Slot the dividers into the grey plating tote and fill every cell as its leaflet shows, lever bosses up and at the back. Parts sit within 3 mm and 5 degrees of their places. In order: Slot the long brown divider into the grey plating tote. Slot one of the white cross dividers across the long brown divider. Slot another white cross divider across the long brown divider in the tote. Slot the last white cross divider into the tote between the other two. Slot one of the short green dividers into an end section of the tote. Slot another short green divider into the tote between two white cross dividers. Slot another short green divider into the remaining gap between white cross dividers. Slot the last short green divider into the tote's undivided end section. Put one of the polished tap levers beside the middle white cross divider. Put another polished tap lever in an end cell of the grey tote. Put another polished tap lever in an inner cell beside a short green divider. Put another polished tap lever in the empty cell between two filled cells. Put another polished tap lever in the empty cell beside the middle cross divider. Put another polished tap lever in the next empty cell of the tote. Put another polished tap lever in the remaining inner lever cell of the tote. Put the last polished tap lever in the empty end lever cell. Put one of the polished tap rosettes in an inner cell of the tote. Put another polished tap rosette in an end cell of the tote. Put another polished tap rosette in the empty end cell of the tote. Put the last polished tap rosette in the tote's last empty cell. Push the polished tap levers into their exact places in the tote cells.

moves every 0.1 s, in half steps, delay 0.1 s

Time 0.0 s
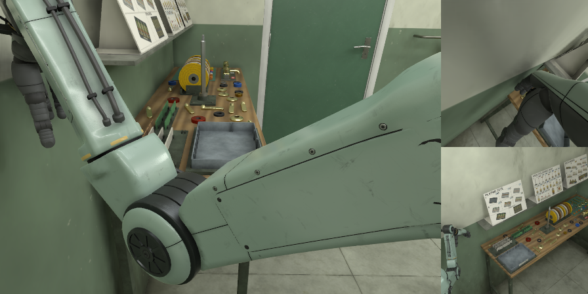C525 R427548372500600500460500592115t519487648i527625649m505626650r484626645e489557318

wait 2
Ri501500500m501500500r500488501
Ri502500500m502500500r500451492
Ri503500500m502500500r502430465
Rm502500500r503441438
Rr504473445
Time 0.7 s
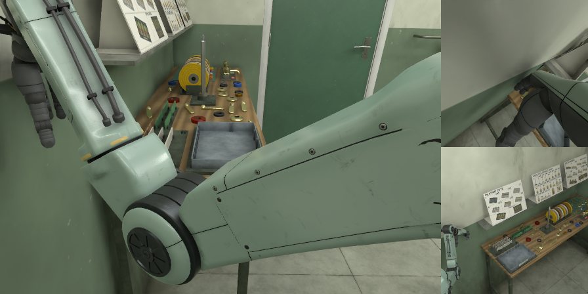C525 R427548372500600500460500592115t519487648i529625649m507626650r483591643e489557318

hold
Rr500500491
Ri500499500
R502500499t500504501i500494501m500496500
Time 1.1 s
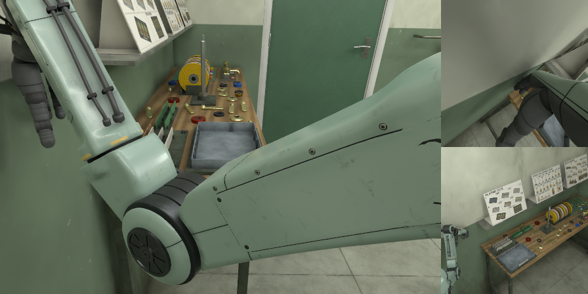C525 R427548372500600500460500592115t519487647i530625649m508626650r487548581e489557318

R502502496501498502500t500507501i500491501m500493500
R502504493t500510501i500489500m500490500
R502504490501498502500t500510500i500490500m500490500
R504504492501496502500t500510500i500490500m500489500
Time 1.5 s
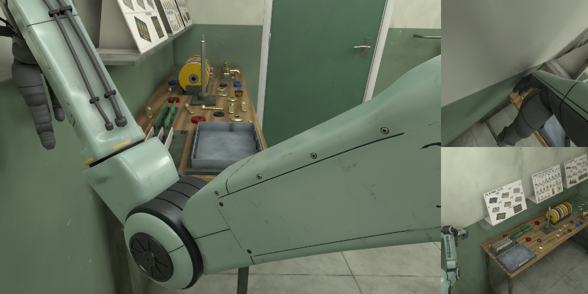C525 R427548371499600501459499591100t520496649i530613650m508617650r487548580e489558317

R504504492501496502500t500510500i500490500m500489500
R502504493501498502500t500511500i500489500m500489500
R502504493501498502500t500511500i500489500m500489500
R502502493t500511500i500489500m500489500
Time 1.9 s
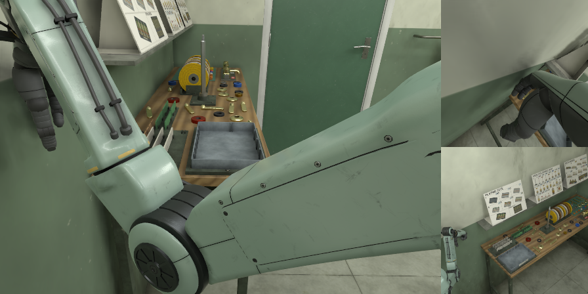C525 R427549369498600502457497590073t520509649i530600650m508603650r487548580e490560316

R500502494501498502500t500510500i500489500m500489500
R502502496t500510500i500489500m500489500
R503502495500498500500t500509500i500489500m500489500
R502502493501496502500t500509500i500489500m500489500
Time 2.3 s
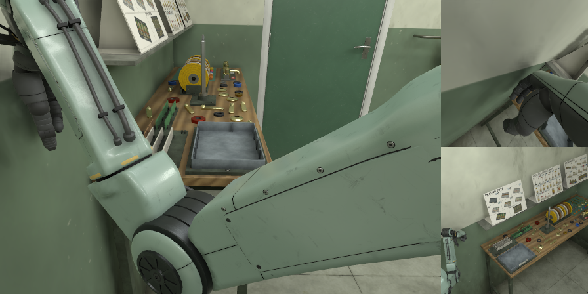C525 R428550368497600503456496590049t520520649i530587650m508590650r487548580e491562315

R502504493t500510500i500489500m500490500
R502504493501498502500t500510500i500494500m500490500
R502504493501498502500t500511500i500496500m500495500
R504504492501496502500t500504500m500496500
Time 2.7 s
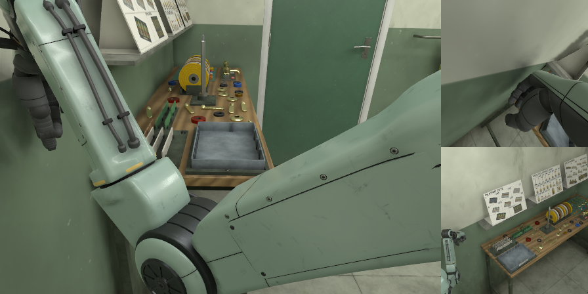C525 R428550367496600504454495589022t520533649i530574650m508576650r487548580e492563314

R504504492t500504500
R505504493501498502500t500503499i500498499m500497499
R503504495501498502500t500507498i500496499m500496499r500501497
R502504493501496502500t500501500i501500500m501500500r500501500
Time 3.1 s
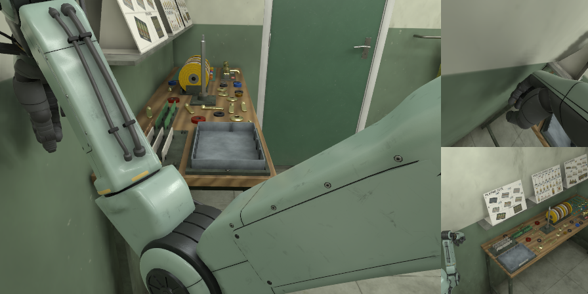C525 R429551365495600505452493588014t520539648i530572650m508572650r487548579e494565313

R504504492501496502500m500501500r500500501
R504504492501498502500i500502500
R502502493501498502500
R502504493501496502500
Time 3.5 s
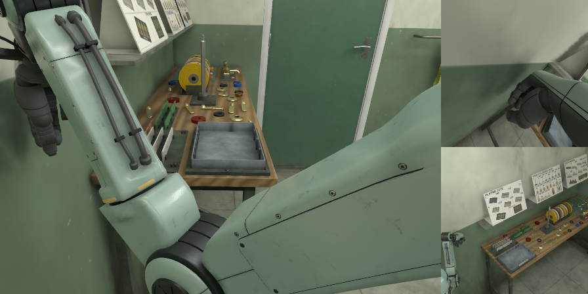C525 R429552363493600506451492587014t520540649i531572650m508572649r487548580e495567311

R502504493501496502500
R504504492501498502500
R504504492501498502500
R502504493501498502500
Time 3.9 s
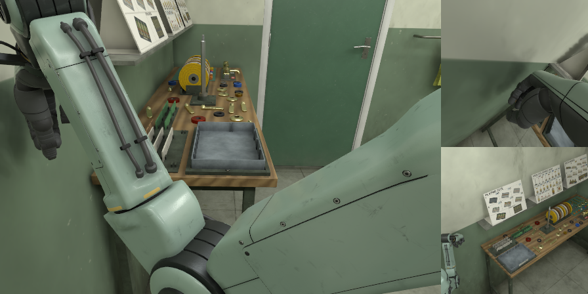C525 R430553362492599507449490585014t520539649i531572650m508573649r487548580e497569310

R502502493501498502500
R502504493501496502500
R504504492501496502500
R504504492501498502500
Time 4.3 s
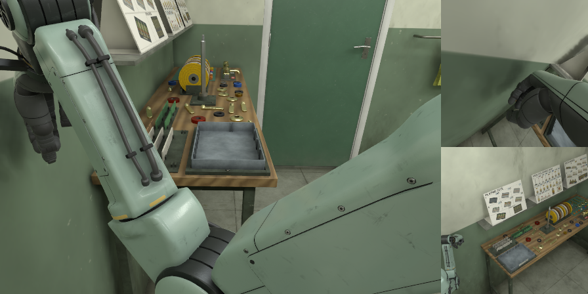C525 R430554360491599508447489584014t520539649i531572650m508573649r487548580e498571309

R504504492501498502500
R504504492503496503500
R502504490
R502504490501496502500
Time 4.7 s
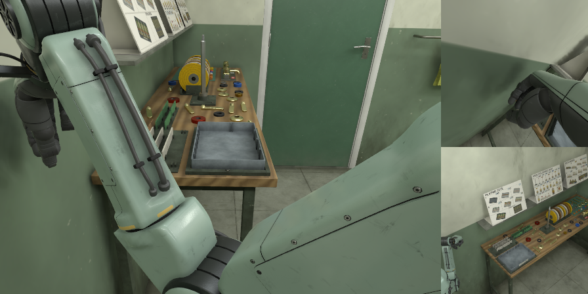C525 R431555358489599509445486582014t520539649i531572650m508573649r487548580e500573308

R502504490501496502500
R505506491501496502500
R505506491503496503500
R504506489503496503500
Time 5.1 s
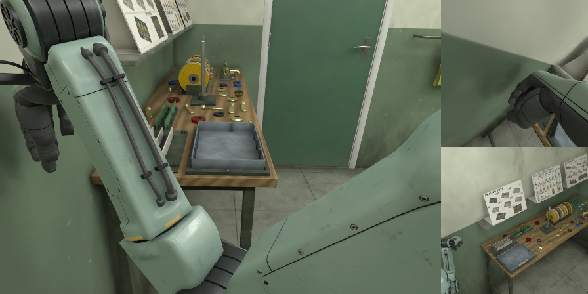C525 R431556356487599510443485581014t520539649i531572650m508573649r487548580e502575306

R504506489503496503500
R504506489501496502500
R504506489501496502500
R505506488503494503500
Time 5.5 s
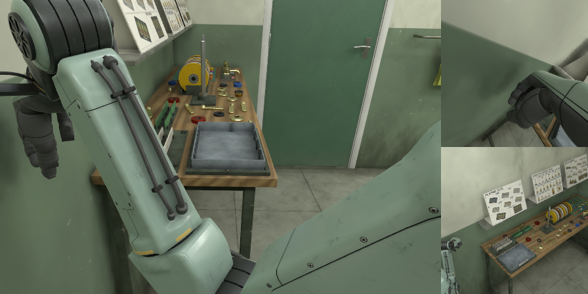C525 R432557354485598511441482579014t520539649i531572650m508573649r487548580e505577304

R506508485504494505500
R507508484504494505500
R507508484503494503500
R505506488501494502500
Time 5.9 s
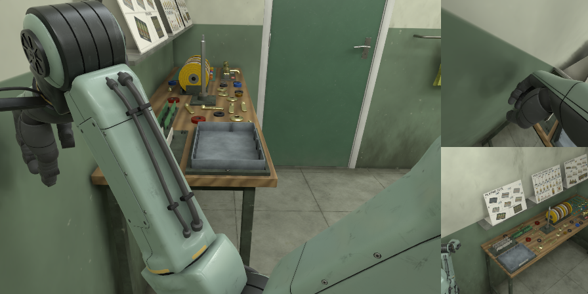C525 R433559351481597513438478575014t520539649i531572650m508573649r487548580e509580301

R500504494
hold
hold
hold
R502502493501498502500
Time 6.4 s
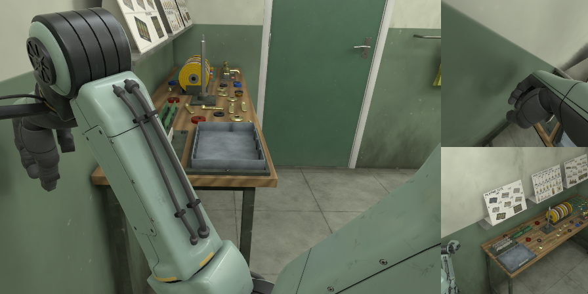C525 R433559349481597513436477574014t520539649i531572650m508573649r487548580e511581300

R506506485504494505500
R509512477505492506500
R511514473505490506500
R511516470505488506500
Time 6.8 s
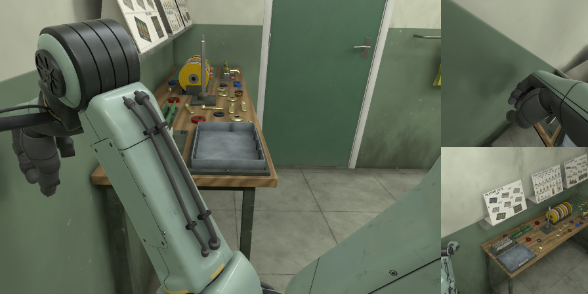C525 R434560347478597514435475571014t520539649i531572650m508573649r487548580e514584298

R511516470506488508500
R511516470506488508500
R511516470506488508500
R511518470505488506500
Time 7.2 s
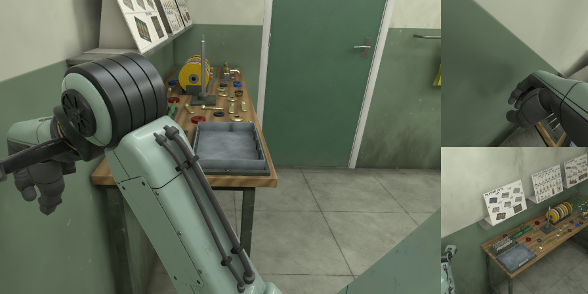C525 R436564341472595517430468564014t520539649i531572650m508573649r487548580e524589292

R511518467505488506500
R511518467505486506500
R513518466505486506500
R513518466505488506500
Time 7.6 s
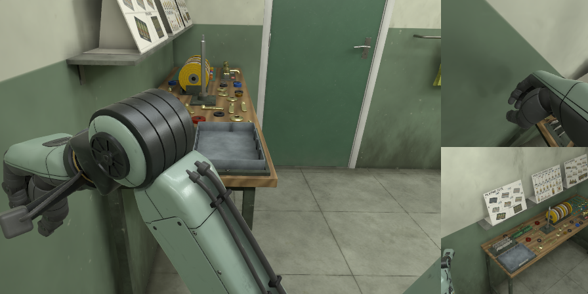C525 R438567334466592518426462556014t520539649i531572650m508573649r487548580e534592286

R511518467504488505500
R511518467503490503500
R511518467503490503500
R511518467503490503500
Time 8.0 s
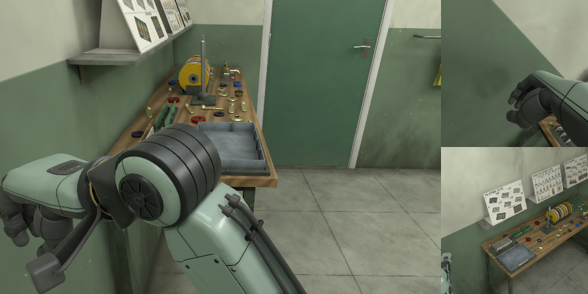C525 R441572325461590518423457546014t520539649i531572650m508573649r487548580e545595281

R511516467503490500500
R511516467502492499500
R511518467500492500500
R510516465500492500500
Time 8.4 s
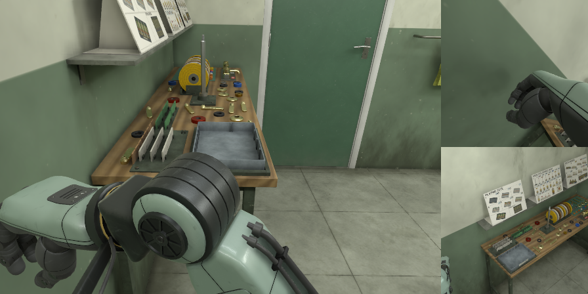C525 R443575319459589518420455540014t520539649i531572650m508573649r487548580e553595278

R510514465502492499500
R511516467499494496500
R511516467498494494500
R511516467498494494500
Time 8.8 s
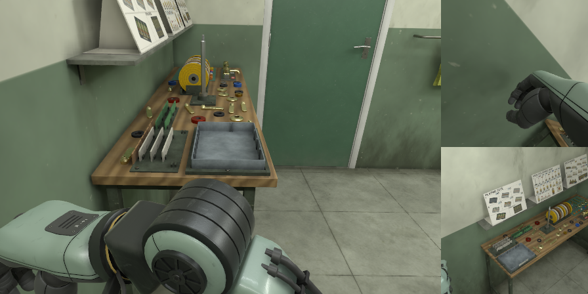C525 R446579310459590516417456535014t520539649i531572650m508573649r487548580e560595275

R510514465498494494500
R510514465498496494500
R511514467499496493500
R510514468497498490500
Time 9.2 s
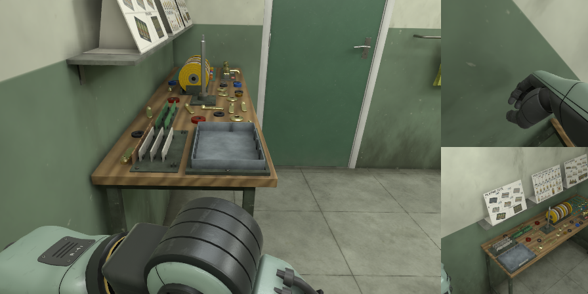C525 R448582302462592513414460533014t520539649i531572650m508573649r487548580e563595275

R510512468495498488500
R509512467495498488500
R509514467495500488500
R510514468495500488500
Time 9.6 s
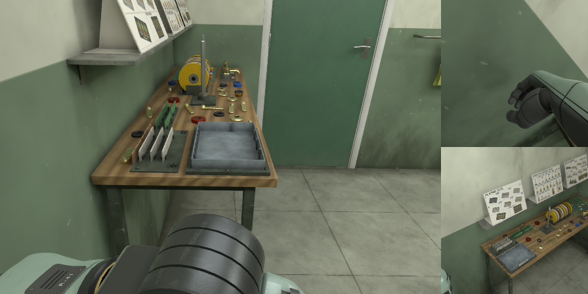C525 R451585295469595510411468532014t520539649i531572650m508573649r487548580e563595276

R510512471495498488500
R507510474495500488500
R506508476495502488500
R508508478495500488500
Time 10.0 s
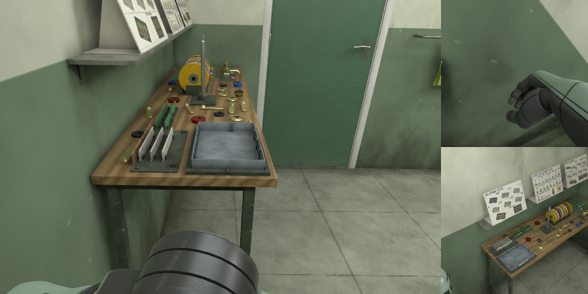C525 R453588288478597507409476533014t520539649i531572650m508573649r487548580e560595276

R508508478495500488500
R505506478494502490500
R505506481494502490500
R504506483497500490500
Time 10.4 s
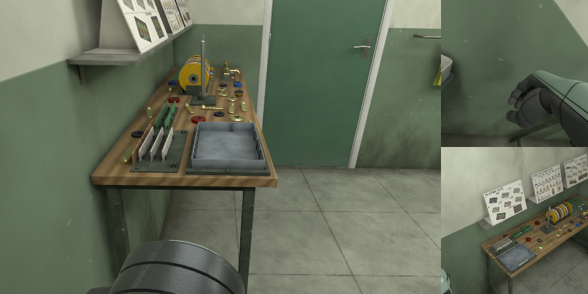C525 R455590283486599504408485535014t520539649i531572650m508573649r487548580e556595276

R504506486498500491500
R504504489496502493500
R504504489496502493500
R503504487498500494500
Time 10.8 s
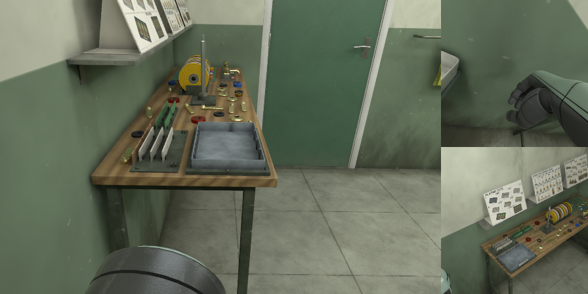C525 R456591280492600502407492536014t520539649i531572650m508573649r487548580e553595276

R501504489498500494500
R502502493
hold
hold
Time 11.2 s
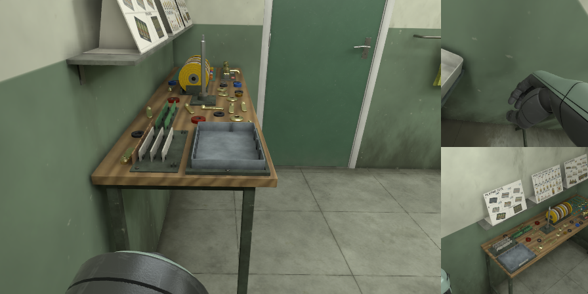C525 R456592278496600500407496537014t520539649i531572650m508573649r487548580e551595276

hold
R500492500e500492500
R500478500e500476500
R500462500e497464500
R500450500e492458499
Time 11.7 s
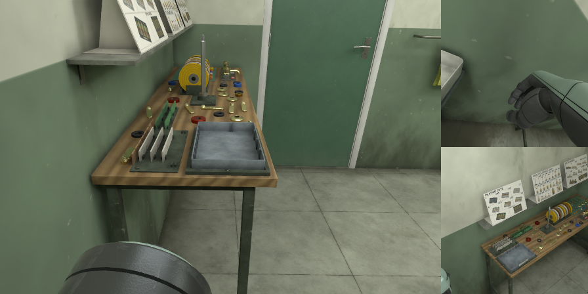C525 R457591278496600500407496537014t520539649i531572650m508573649r487548580e550593276

R500450500e492458499
R500456500e497458500
R500460500e500460500
R500460500e500460500
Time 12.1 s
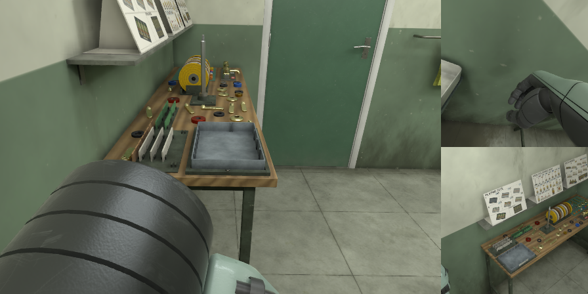C525 R457579278496600500407496537014t520539649i531572650m508573649r487548580e549584276

R500462500e500460500
R500462500e500460500
R500464500e503460500
R500474500e511462501
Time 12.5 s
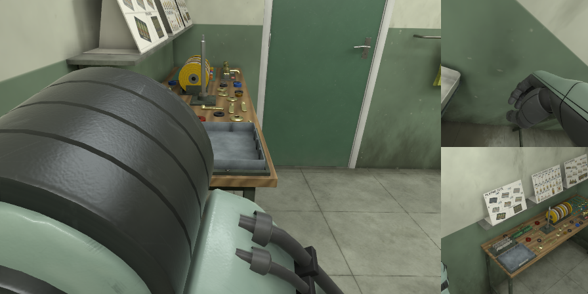C525 R457571278496600500407496537014t520539649i531572650m508573649r487548580e549575276

Re511478501
hold
hold
hold
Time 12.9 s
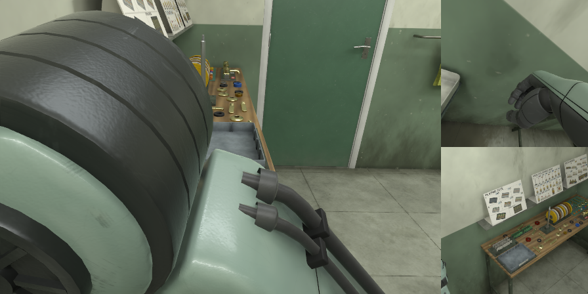C525 R457567278496600500407497537014t520539649i531572650m508573649r487548580e551570276

hold
hold
B500500496
B500500490
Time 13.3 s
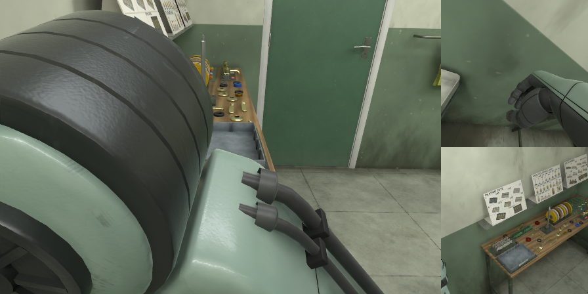C525 R457567278496600500407496537014t520539649i531572650m508573649r487548580e551570276

B500500483
B500500476
R501498502 B500500470
B500500464
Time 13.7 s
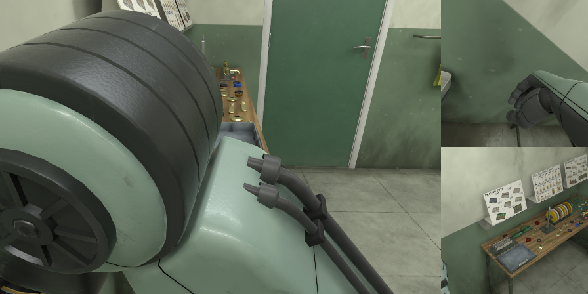C525 R458567284496600500409496542014t520539649i531572650m508573649r487548580e552570277

R500500503 B500500459
B500500454
B500500449
B500500445
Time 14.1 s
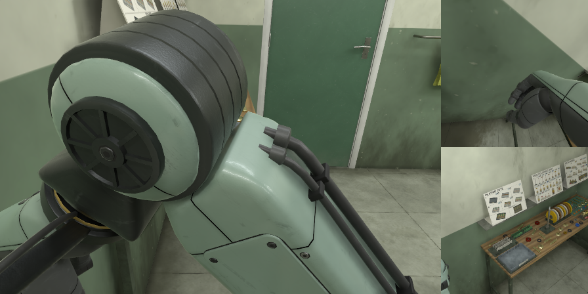C525 R461567296496600501415496552014t520539649i531572650m508573649r487548580e554570278

B500500441
B500500438
B500500435
B500500433
